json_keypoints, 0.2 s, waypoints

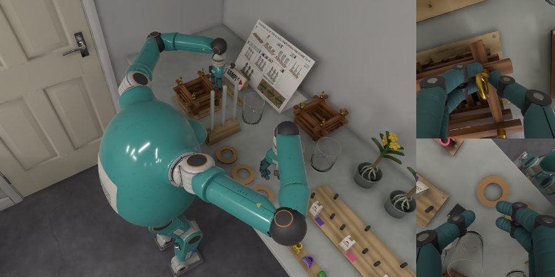R 305 -313 206, -1 -1 -100, -70 71 0, 25, tips 0 -22 146, 12 21 147, -12 20 146. L 438 259 125, -1 0 -100, -31 -95 0, 6, tips 0 12 146, 12 -12 147, -12 -12 146. Base. Camera -232 -705 1178, 34 53 -78, 85 -53 1
{"right": {"points": [305.7, -311.6, 326.0, 320.9, -329.0, 206.0, 289.0, -296.6, 205.9], "thumb": [0.0, -21.9, 145.7], "index": [11.5, 21.0, 146.7], "middle": [-11.5, 20.4, 146.2]}, "left": {"points": [439.0, 258.6, 244.7, 434.3, 246.5, 124.7, 442.4, 271.5, 124.7], "thumb": [0.0, 11.7, 145.6], "index": [11.5, -11.8, 146.7], "middle": [-11.5, -11.6, 146.0]}, "base": [0.0, 0.0, 0.000]}

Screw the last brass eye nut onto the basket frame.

{"right": {"points": [304.4, -311.0, 325.9, 320.9, -328.5, 206.2, 289.4, -296.1, 205.7], "thumb": [0.0, -21.3, 145.7], "index": [11.5, 20.5, 146.6], "middle": [-11.5, 20.5, 146.2]}, "left": {"points": [438.2, 259.8, 244.8, 430.6, 252.9, 124.8, 445.1, 266.7, 124.8], "thumb": [0.0, 5.2, 143.1], "index": [11.5, -7.9, 145.2], "middle": [-11.5, -9.1, 145.6]}, "base": [-0.3, 0.1, 0.000]}
